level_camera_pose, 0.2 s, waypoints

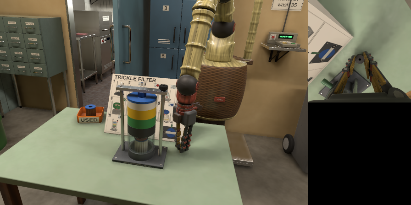R 136 536 782, 0 100 1, 60 0 -80, 29. Camera 572, 1 40 92, 100 -4 0
R534634445500600501560500420029

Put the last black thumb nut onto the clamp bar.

R534633445500600501560500420019
